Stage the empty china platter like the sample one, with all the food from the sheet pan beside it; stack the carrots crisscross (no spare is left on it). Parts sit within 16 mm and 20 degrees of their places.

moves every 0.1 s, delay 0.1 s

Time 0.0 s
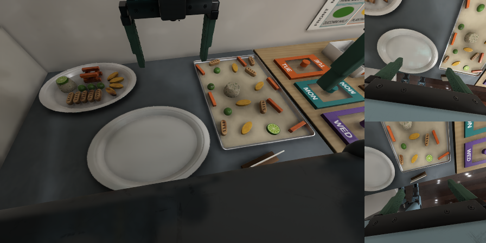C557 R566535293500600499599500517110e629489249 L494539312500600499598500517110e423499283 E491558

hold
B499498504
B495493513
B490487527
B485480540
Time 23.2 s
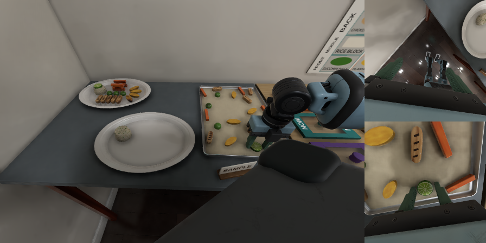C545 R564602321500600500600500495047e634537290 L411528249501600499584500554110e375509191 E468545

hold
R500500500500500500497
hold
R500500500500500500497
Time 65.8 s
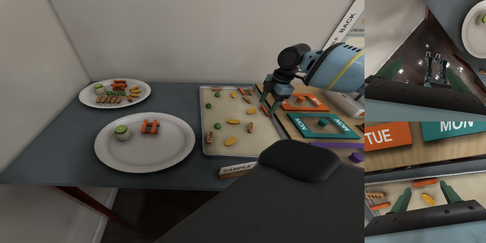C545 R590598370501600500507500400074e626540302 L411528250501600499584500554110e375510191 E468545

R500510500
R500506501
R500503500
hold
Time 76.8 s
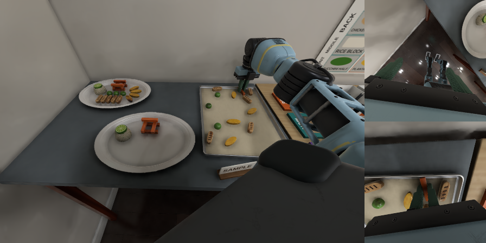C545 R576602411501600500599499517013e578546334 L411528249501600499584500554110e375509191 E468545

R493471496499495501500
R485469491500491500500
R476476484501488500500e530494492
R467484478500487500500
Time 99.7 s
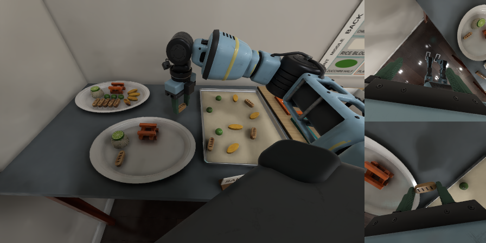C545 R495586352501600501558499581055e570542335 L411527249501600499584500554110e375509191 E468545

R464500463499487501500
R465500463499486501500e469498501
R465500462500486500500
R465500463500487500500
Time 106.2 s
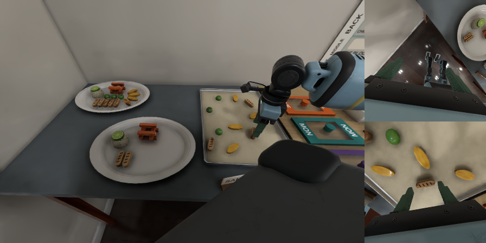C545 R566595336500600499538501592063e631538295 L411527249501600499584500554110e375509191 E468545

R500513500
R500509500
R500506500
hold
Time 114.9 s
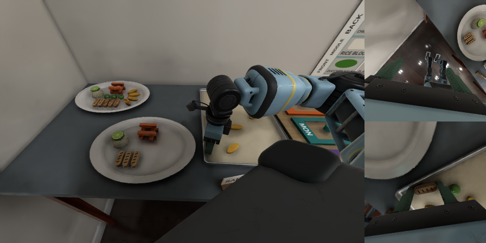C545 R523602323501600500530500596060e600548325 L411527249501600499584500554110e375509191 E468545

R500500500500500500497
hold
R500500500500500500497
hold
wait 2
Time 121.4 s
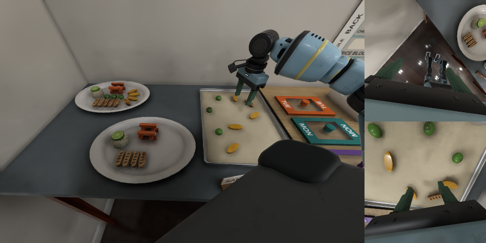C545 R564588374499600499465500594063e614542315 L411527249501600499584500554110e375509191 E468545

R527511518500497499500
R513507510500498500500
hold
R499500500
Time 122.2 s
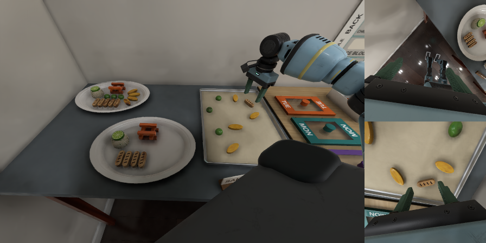C545 R577592382499600500460500592063e614543315 L411527249501600499584500554110e375509191 E468545

R501519502
R501516501500501500500
R500511500
R500508500
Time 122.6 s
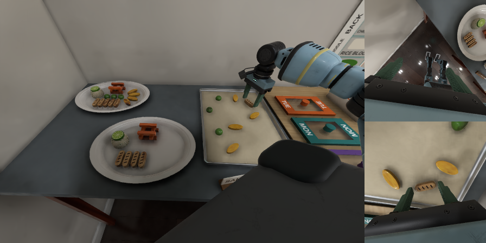C545 R577599383500600500462500593063e614544315 L411527249501600499584500554110e375509191 E468545

hold
hold
R500500500500500500497
hold
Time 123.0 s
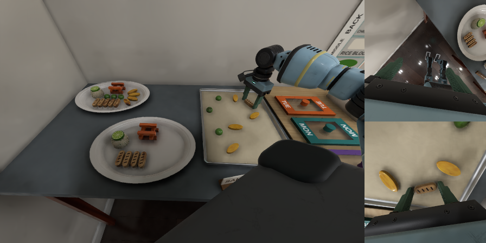C545 R577601383500600500462500593063e614545315 L411527249501600499584500554110e375509191 E468545

R500500500500500500497
hold
R500500500500500500497
hold
hold
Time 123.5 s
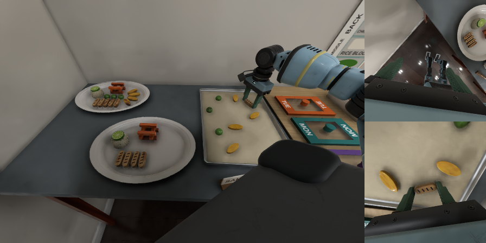C545 R577601383500600500462500593055e614545315 L411527249501600499584500554110e375509191 E468545

hold
R500491500
R498482499
R493474495500501500500
R485471489500503500500e501491500
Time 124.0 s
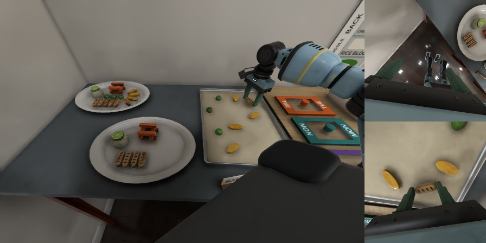C545 R577598383500600500462500593055e614544315 L411527249501600499584500554110e375509191 E468545

R472475480500504500500
R461483473500505500500
R456492469500505500500
R455497468499505500500
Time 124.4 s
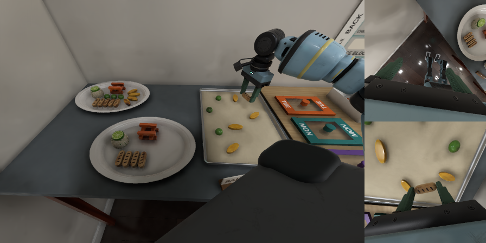C545 R566587375500600501468499595055e614542315 L411527249501600499584500554110e375509191 E468545

R455500468499505500500
R455500469500504500500
R455500468500504501500e483500513
R455500468499505501500e481499514
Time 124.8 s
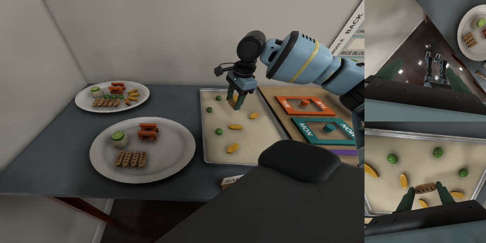C545 R546586360501600501474499597055e610542318 L411527249501600499584500554110e375509191 E468545

R455500468499505501500e476500516
R455500468500505500500
R455501469500505500500
R455501469499505500500
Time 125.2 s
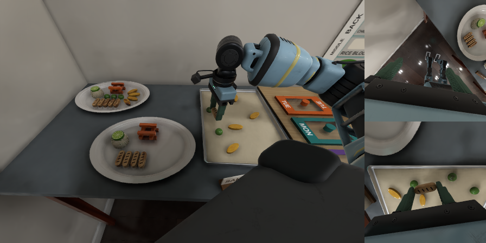C545 R527586346501600501482499598055e600543325 L411527249501600499584500554110e375509191 E468545

R455500468499505501500
R455500468500505501500e458499515
R455500468500505500500e456498513
R455500468500505500500e453500511
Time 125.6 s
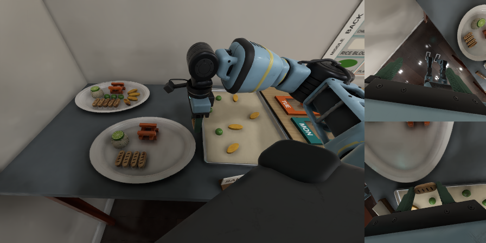C545 R507587331500600500489500599055e583544332 L411527249501600499584500554110e375509191 E468545

R455501468499505501500e451501508
R455502468499505501500e449501505
R456505469500504501500
R458511470500504500500
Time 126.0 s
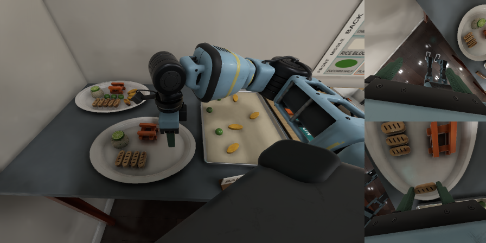C545 R487587317500600500497500600055e561543336 L411527249501600499584500554110e375509191 E468545

R467517476500504500500
R477520484500504500500
R489514493
hold
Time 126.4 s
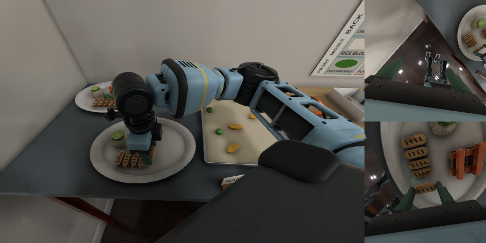C545 R473593307501600500503500600055e544547334 L411527249501600499584500554110e376509191 E468545

hold
hold
R501506500500500501500
R502512501
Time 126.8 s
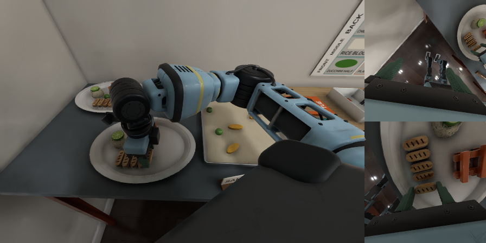C545 R472595306501600500503500600055e543548334 L411527249501600499584500554110e375509191 E468545

R502513501
R501511500
R500509499
R500506500
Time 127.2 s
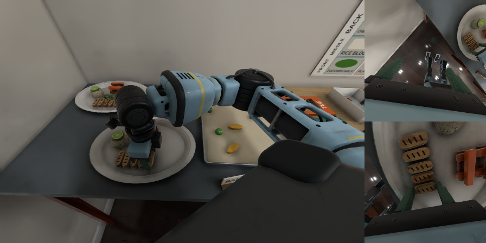C545 R473600306500600500504500600055e544551334 L411527249501600499584500554110e375509191 E468545

R500503501
R500502501500500500511
hold
hold
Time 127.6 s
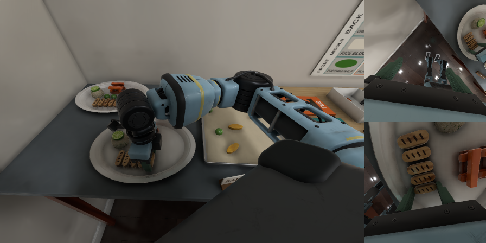C545 R472601306500600500503500600060e545552334 L411527249501600499584500554110e375509191 E468545

hold
hold
hold
R500491500499500500500
R502481500
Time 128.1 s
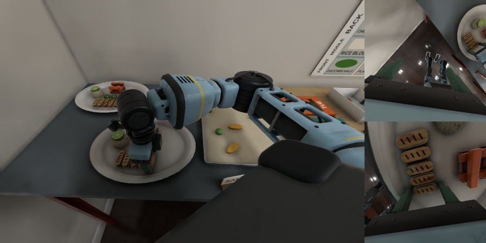C545 R473601306500600500503500600066e545552334 L411527249501600499584500554110e375509191 E468545

R511475502500505500500e510484503
R522474504500511500500
R536479507500515500500
R547488509500517500500
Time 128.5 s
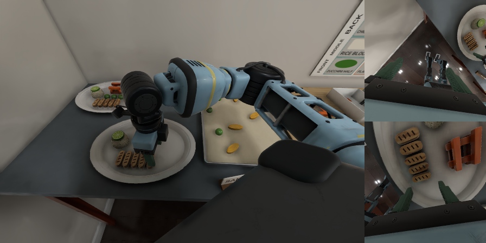C545 R479591308500600500514500599066e549547335 L411528249501600499584500554110e375509191 E468545

R552495510500518500500
R553499510499518499500
R552500510499517499500e557496490
R552500509500517499500e557494485
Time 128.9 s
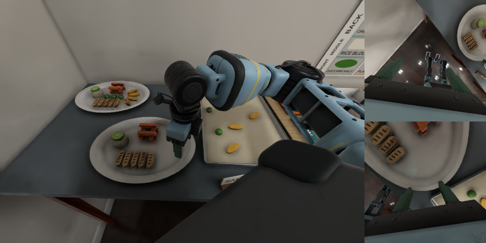C545 R502589312499600499540501592066e572546335 L411528249501600499584500554110e375509191 E468545

R552500509500518500500
R553501510500518500500
R553502510500518499500
R551502510500517499500
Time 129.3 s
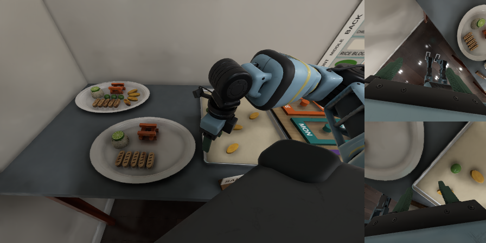C545 R528589317499600500566501575066e605544322 L411528250501600499584500554110e375510191 E468545

R543504508500515500500
R534506506500513500500
R519505503500507499500
R506502502500502499500
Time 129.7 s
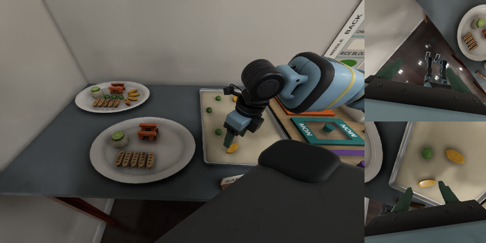C545 R542591320499600500579501562066e618542312 L411528250501600499584500554110e375509191 E468545

R500500501
hold
R499501499
R499510497
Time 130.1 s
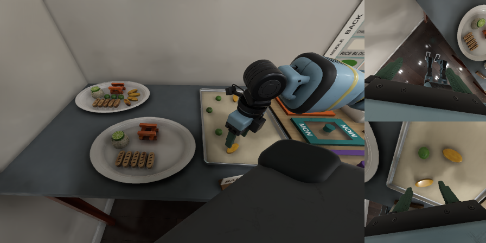C545 R543591320500600500579500561066e619542310 L411528249501600499584500554110e375509191 E468545

R498520496500501500500
R499522497
R500519499
R500513500
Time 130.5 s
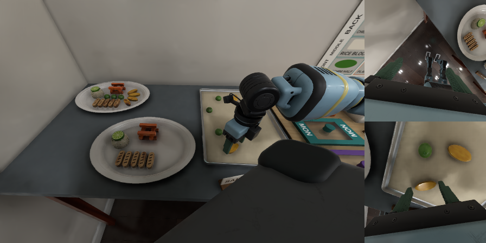C545 R542599319500600500579500561066e619543311 L411528249501600499584500554110e375509191 E468545

R500508500
hold
R500501500
R500500500500500500497
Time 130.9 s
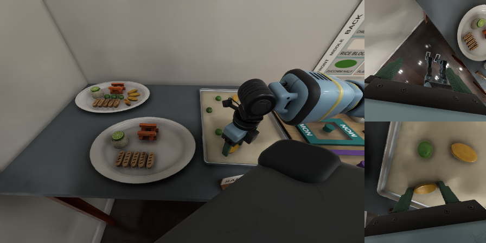C545 R542602319500600500579500561066e619544311 L411528249501600499584500554110e375509191 E468545

R500500500500500500496
hold
R500500500500500500497
hold
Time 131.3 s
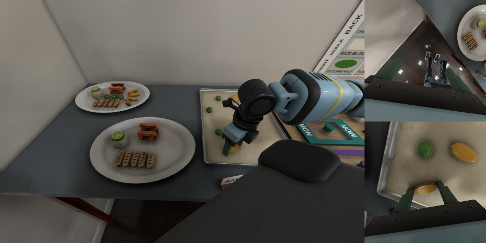C545 R542602319500600500579500561059e619544311 L411528249501600499584500554110e375509191 E468545

R500500500500500500497
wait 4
R500492500
R498483500
R492475502500499500500
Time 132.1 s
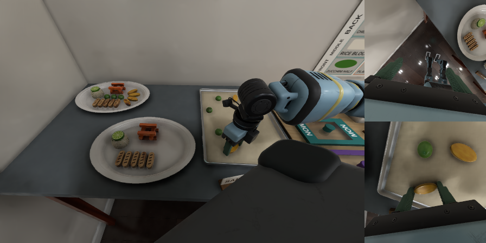C545 R542601319500600500579500561058e619544311 L411528249501600499584500554110e375509191 E468545

R483470504500497500500
R468474507500497500500e469497528
R454482510500497500500
R447490511500496500500
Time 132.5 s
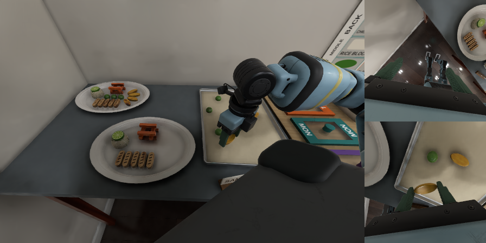C545 R534590321500600500578500563058e611543318 L411528250501600499584500554110e375509191 E468545

R446496511500496500500
R446499512500496500500
R446500511500496501500e447500519
R446501511500496501500e448498515
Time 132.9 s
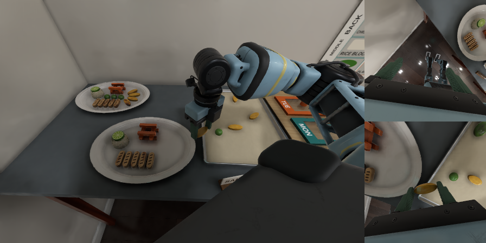C545 R511587325500600500574500568058e587545331 L411528250501600499584500554110e375510191 E468545

R448503511501496500500
R455505510501496500500
R466506508500497501500
R482505504
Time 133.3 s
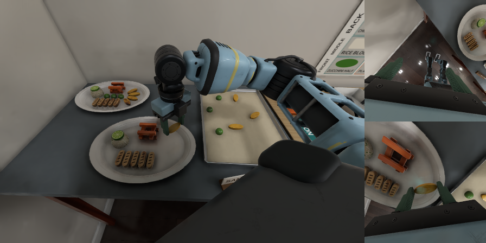C545 R487587330501600500569500572058e562544336 L411527249501600499584500554110e376509191 E468545

hold
R501501501
hold
hold
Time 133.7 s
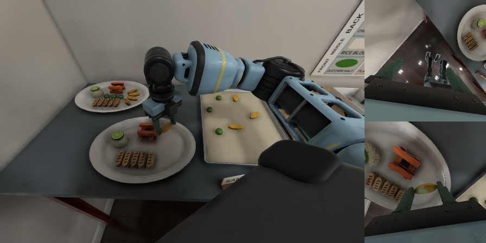C545 R484588330500600500569500573058e560544336 L411527249501600499584500554110e375509191 E468545

R500500500
R501506500501500500500
R503517500
R503523500
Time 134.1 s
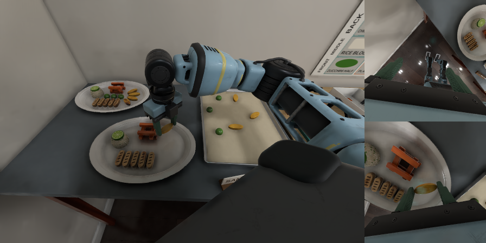C545 R484591331500600501569500573058e561545336 L411527249501600499584500554110e376509191 E468545

R501523501
R500518500
R500513500
R500508500
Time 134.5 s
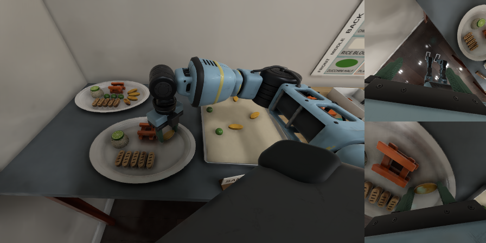C545 R485600331500600500569500573058e562550335 L411527249501600499584500554110e376509191 E468545

R500504500
R500502500500500500505
hold
hold
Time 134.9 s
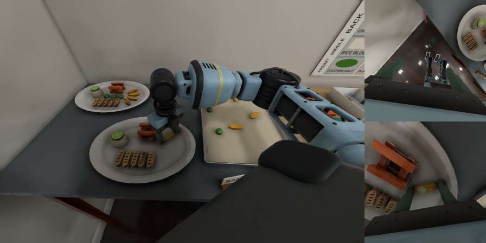C545 R485601331500600500569500573063e562551335 L411527249501600499584500554110e376509191 E468545

hold
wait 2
R500491500
R500482500500500499500
R500476500e498485501
